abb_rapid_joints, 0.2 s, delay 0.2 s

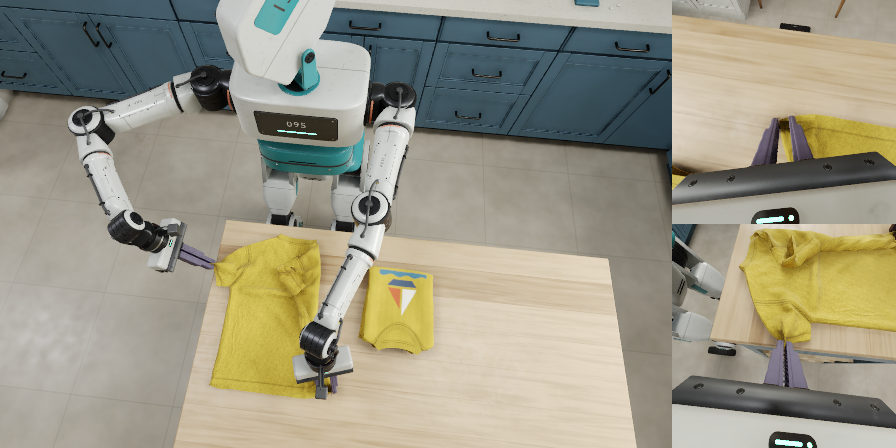R joints 83 66 -86 103 112 -71 -56, 445 -222 31, 0 50 -86, 100 -2 -1, 4. L joints 90 -3 -102 17 89 -72 41, 726 144 17, 31 10 -95, 31 -95 0, 19. Torso joints 316. Base. Camera 771 170 1155, -40 -5 -92, -11 99 0
T_ROB_R: MoveAbsJ [83.1,66.0,-86.1,103.1,111.8,-70.8,-56.0], vmax, fine, tool0;
T_ROB_R: g_MoveTo 3.6;
T_ROB_L: MoveAbsJ [90.0,-3.3,-101.9,17.4,89.1,-71.8,40.7], vmax, fine, tool0;
T_ROB_L: g_MoveTo 18.9;
Set_torso [315.5];
Set_base [0.0,0.0,0.0];

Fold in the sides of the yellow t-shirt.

T_ROB_R: MoveAbsJ [83.2,65.9,-86.1,103.0,111.8,-70.9,-56.0], vmax, fine, tool0;
T_ROB_R: g_MoveTo 0.8;
T_ROB_L: MoveAbsJ [89.8,-3.2,-102.1,17.6,88.7,-71.6,41.3], vmax, fine, tool0;
T_ROB_L: g_MoveTo 7.4;
Set_base [-0.1,0.0,0.0];
